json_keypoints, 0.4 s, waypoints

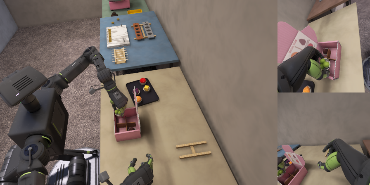R 493 -344 217, 13 86 -49, 97 0 26, 24, tips 15 20 124, 15 74 125, 6 44 74, -10 40 66, -21 39 59. L 415 10 105, -8 5 -100, -59 81 8, 28, tips 14 -17 124, 15 -74 125, 6 -44 66, -10 -42 59, -22 -41 54. Base. Camera 481 -704 923, 6 72 -69, 98 -16 -8
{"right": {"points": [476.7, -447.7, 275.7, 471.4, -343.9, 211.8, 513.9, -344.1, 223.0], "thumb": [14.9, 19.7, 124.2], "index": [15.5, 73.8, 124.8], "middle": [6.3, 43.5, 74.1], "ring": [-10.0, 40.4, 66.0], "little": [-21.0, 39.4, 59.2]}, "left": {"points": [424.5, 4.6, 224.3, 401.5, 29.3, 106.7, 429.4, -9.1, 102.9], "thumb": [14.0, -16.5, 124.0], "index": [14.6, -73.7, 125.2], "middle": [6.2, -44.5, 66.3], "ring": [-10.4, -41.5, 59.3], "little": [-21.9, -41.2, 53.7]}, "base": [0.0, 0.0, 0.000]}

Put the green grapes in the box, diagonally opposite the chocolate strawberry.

{"right": {"points": [476.0, -446.8, 276.4, 471.0, -343.1, 212.2, 513.9, -343.6, 223.4], "thumb": [14.3, 19.7, 124.3], "index": [15.4, 74.6, 125.5], "middle": [6.3, 44.4, 74.3], "ring": [-10.2, 40.1, 65.6], "little": [-21.2, 38.7, 59.8]}, "left": {"points": [423.8, 0.8, 218.3, 405.1, 19.7, 100.1, 424.6, -7.4, 97.5], "thumb": [14.1, -22.4, 123.3], "index": [16.1, -68.0, 124.9], "middle": [6.2, -44.6, 66.3], "ring": [-10.6, -41.7, 59.2], "little": [-21.4, -41.1, 53.6]}, "base": [-0.4, 0.1, 0.000]}
